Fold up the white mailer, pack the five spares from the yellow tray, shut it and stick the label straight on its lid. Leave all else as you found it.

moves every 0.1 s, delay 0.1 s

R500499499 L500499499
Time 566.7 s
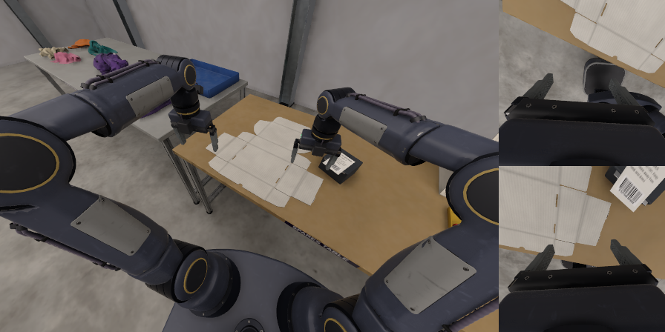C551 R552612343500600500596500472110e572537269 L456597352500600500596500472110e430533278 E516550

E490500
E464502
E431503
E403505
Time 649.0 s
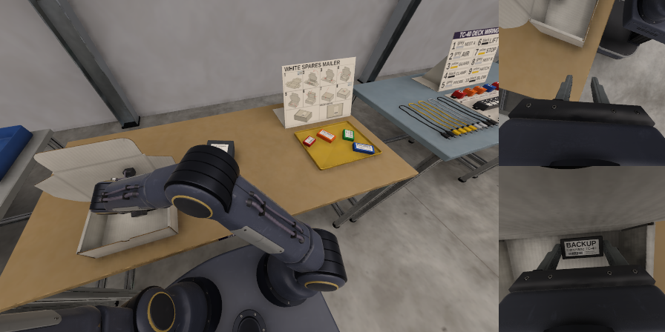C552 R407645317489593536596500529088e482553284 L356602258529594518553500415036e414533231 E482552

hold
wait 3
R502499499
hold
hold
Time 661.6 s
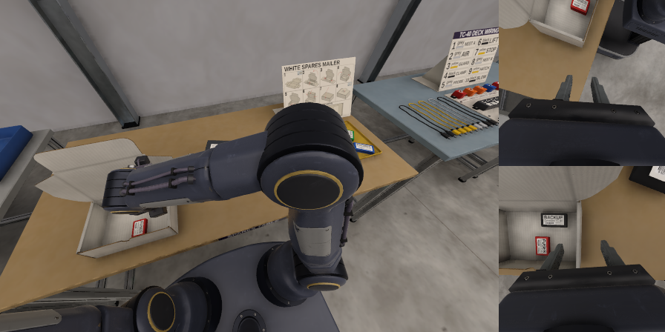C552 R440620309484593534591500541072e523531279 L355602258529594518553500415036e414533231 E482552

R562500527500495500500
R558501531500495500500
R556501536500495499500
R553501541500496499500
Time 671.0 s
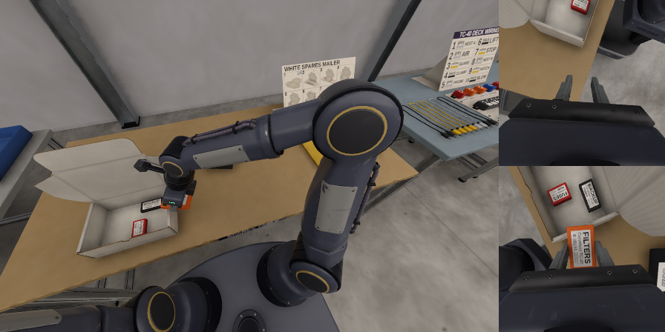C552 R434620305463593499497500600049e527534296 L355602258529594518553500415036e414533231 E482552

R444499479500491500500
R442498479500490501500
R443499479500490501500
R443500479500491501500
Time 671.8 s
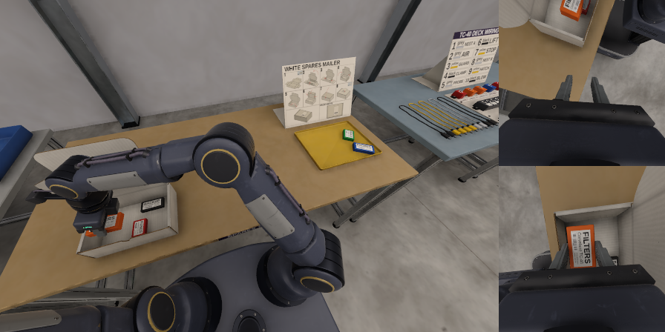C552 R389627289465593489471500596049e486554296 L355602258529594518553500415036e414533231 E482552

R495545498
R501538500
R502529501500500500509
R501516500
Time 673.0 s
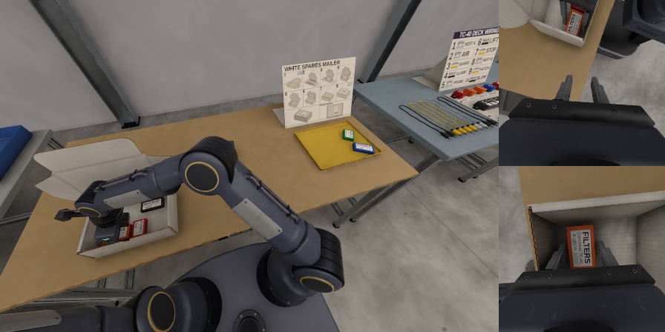C552 R387645289464593489471500596058e481561298 L355602258529594518553500415036e414533231 E482552

R502500500
hold
hold
R501475499
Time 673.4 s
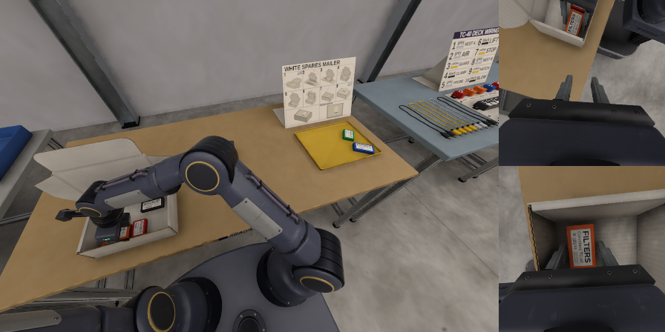C552 R387645289464593489471500596058e481561298 L355602258529594518553500415036e414533231 E482552

R502451500500501500500
R508442502500504501500
R517448505500509500500
R535467513500519500500
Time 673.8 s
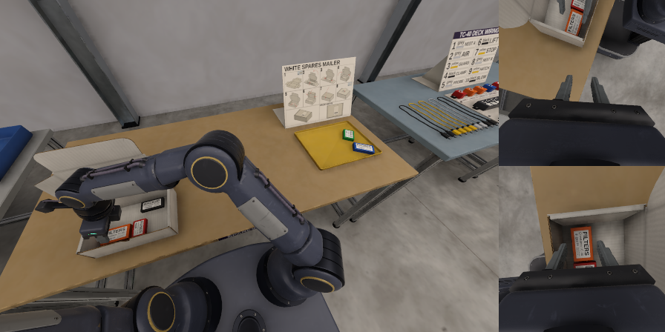C552 R390626290463593490475500597058e489552295 L356602258529594518553500415036e414533231 E482552

R551486520500528500500
R560495523500533500500
R563498524500535500500
R562500524500534499500
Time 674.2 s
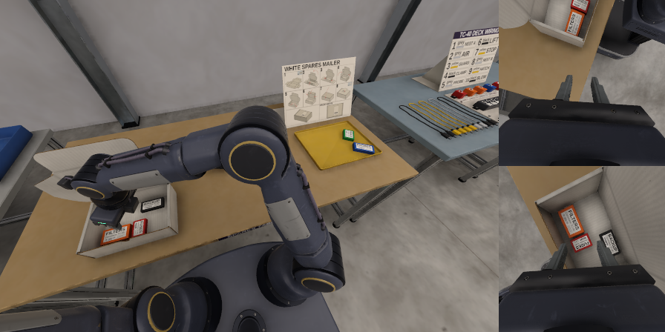C552 R411620298462592506517500599058e509537288 L355602258529594518553500415036e414533231 E482552

R562500523500534499500
R562500523500534499500
R564500523500534499500
R564500524501534500500
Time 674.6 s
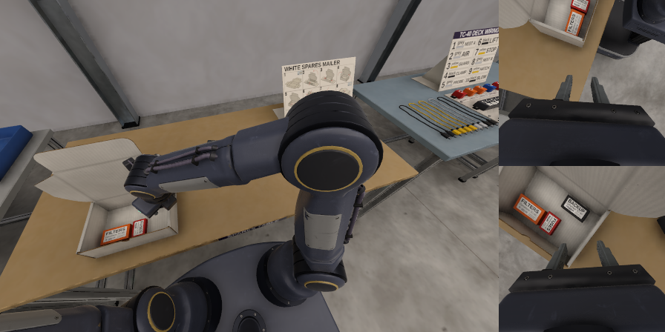C552 R438620309471593523563501578058e526530280 L355602258529594518553500415036e414533231 E482552

R565500524501534500500
R566500525500532499500
R567501527500531499500
R567501527500528499500
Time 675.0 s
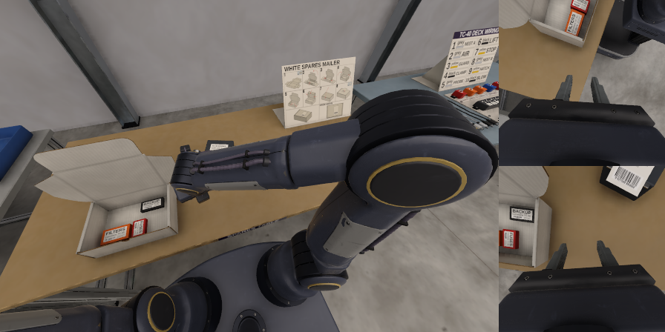C552 R466620319485593534592501538058e542528276 L355602258529594518553500415036e414533231 E482552

R566501527500526499500
R566502529500525499500
R566502530501525499500
R566502529501524499500
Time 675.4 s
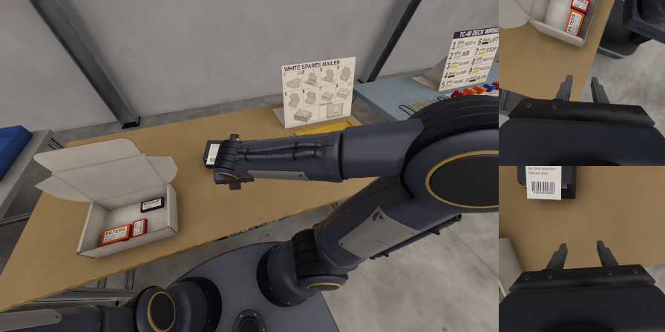C552 R494621331499593537600501501058e557530276 L355602258529594518553500415036e414533231 E482552

R566501529500524499500
R565501528500524499500
R566501529501524499500
R565501528501523499500
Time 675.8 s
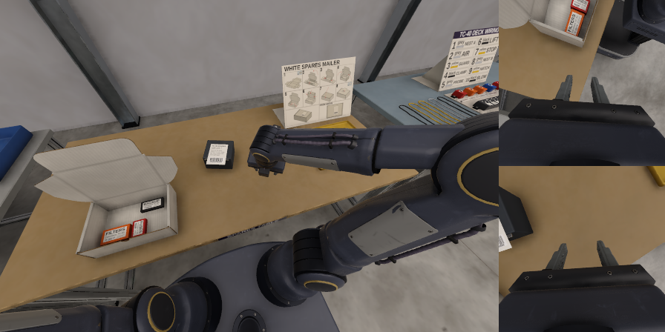C552 R521623343512593535594501466058e567533275 L355601258529594518553500415036e414533231 E482552

R566501528500524499500
R565501528500524499500
R565501528500524499500
R566501528501524499500e472494515
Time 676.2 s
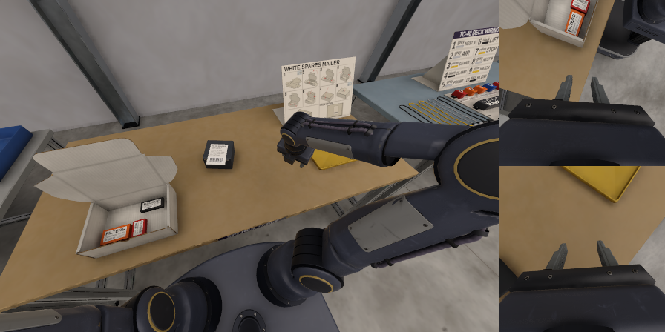C552 R549624354523593528576501435058e565532276 L355601258529594518553500415036e414533231 E482552

R566501528501524499500e464495524
R565500528501523498500e462499534
R564501527500523499500e468506544
R563501528500523499500e477513550
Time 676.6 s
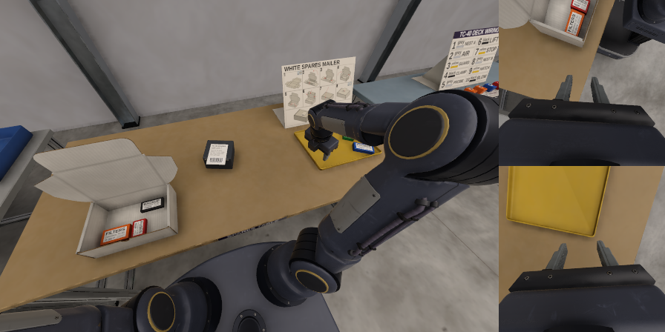C552 R577625365532593518548500413058e551532290 L355601258529594518553500415036e414533231 E482552

R565502528500524499500
R563502526501523499500
R562502526501522499500
R563502527501523500500
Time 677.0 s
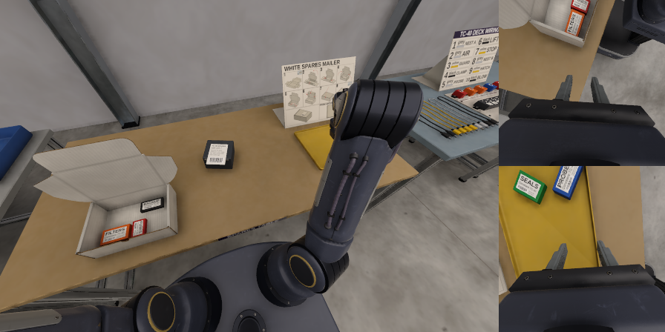C552 R604626377537593505515500401058e549543313 L355601258529594518553500415036e414533231 E482552

R562502526500523500500
R554502522500520500500
R543502518501516499500
R537501516501514499500
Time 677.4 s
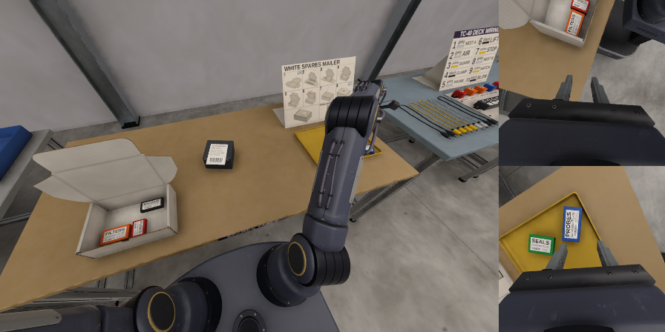C552 R628627387536593493483499401058e560562331 L355601258529594518553500415036e413533231 E482552

R526500511501509500500
R511501504500504500500
hold
R499498500
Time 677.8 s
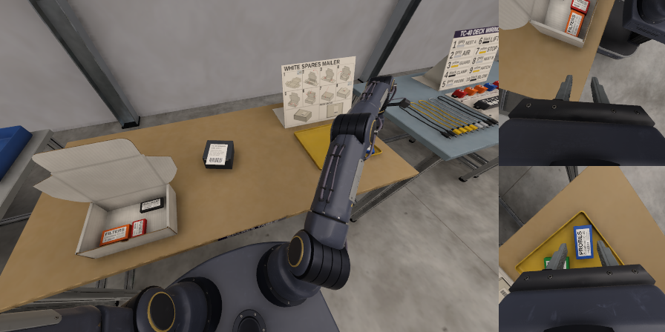C552 R636627390535593489471499404058e568573335 L355601258529594518553500415036e413533231 E482552

hold
R500499499501499500503
R500514498
R500534497
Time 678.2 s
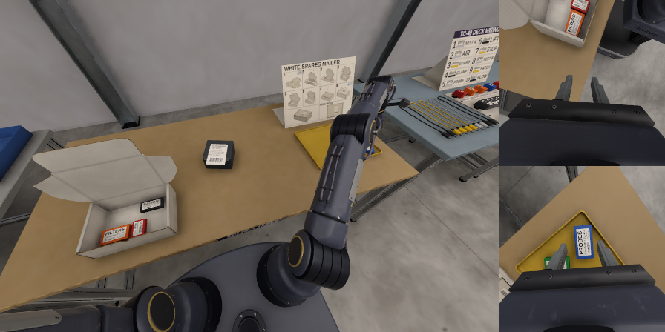C552 R637628391536593490472500404058e567572335 L355601258529594518553500415036e413533231 E482552

R502543496
R503537497
R503521498
R501507498
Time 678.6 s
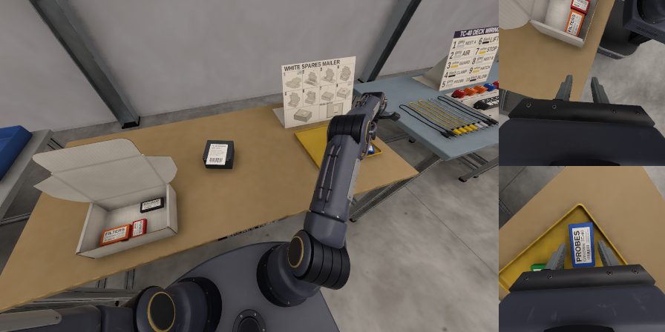C552 R637643390536593490472500404061e567575337 L355601258529594518553500415036e413533231 E482552

hold
R500499499500500500497
hold
hold
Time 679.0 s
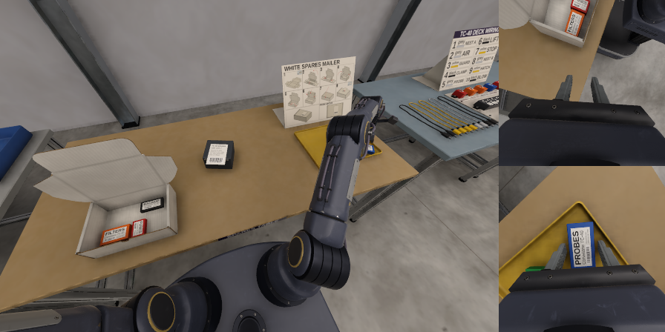C552 R638645389536593490472500404061e567575337 L355601258529594518553500415036e414533231 E482552

hold
R500499500500500500497
hold
R500499499500500500497
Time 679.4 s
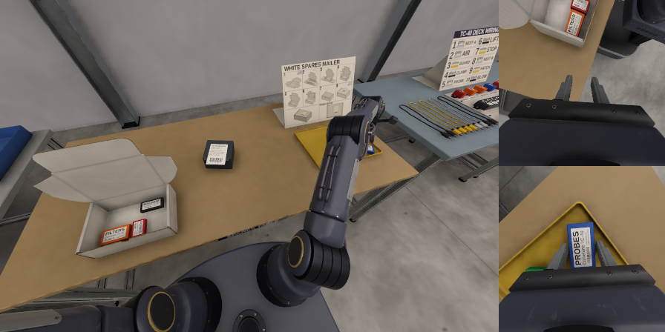C552 R638645390536593490472500404055e567575337 L355601258529594518553500415036e413533231 E482552

hold
R500499499500500500497
hold
R500499499500500500497
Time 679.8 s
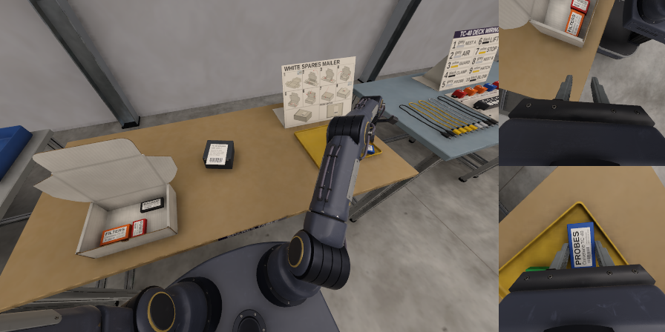C552 R638645389536593489472500404049e567575337 L355601258529594518553500415036e413533231 E482552

hold
R500499499500500500497
R500485499
R500465499
R500465499
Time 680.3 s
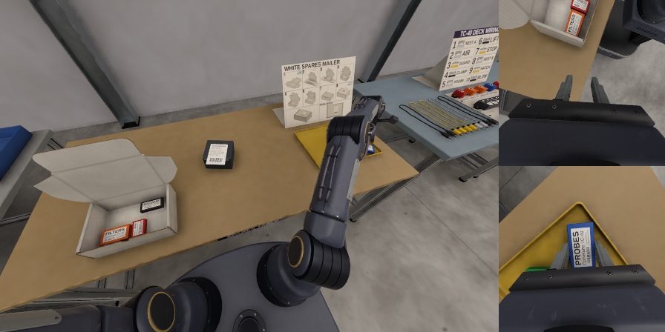C552 R638641389536593489472500404048e567573336 L355601258529594518553500415036e413533231 E482552

R500484499
hold
hold
hold
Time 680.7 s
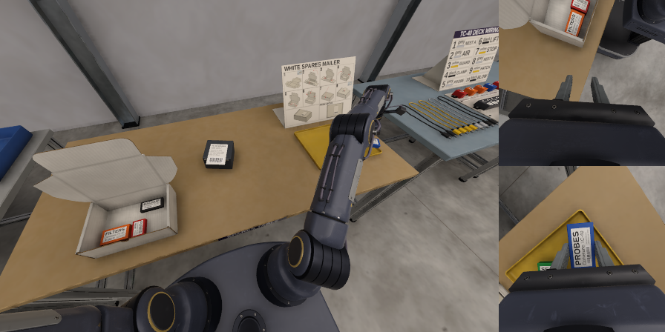C552 R638634389536593489472500404048e567573335 L355601258529594518553500415036e413533231 E482552

hold
R499499499
hold
R499499499
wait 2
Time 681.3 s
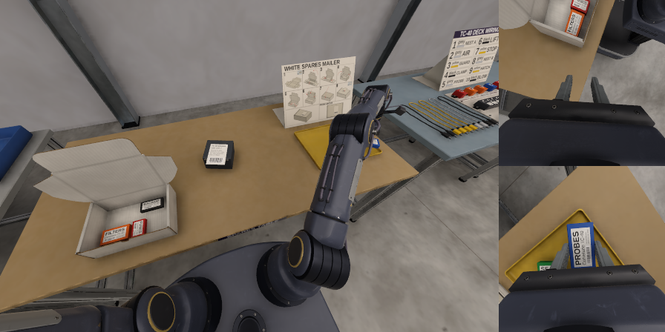C552 R637634389536593489472500404048e567572335 L355601258529594518553500415036e413533231 E482552

R484488487500496500500
R468478474500492500500
R458472467501490499500
R454472463500489500500
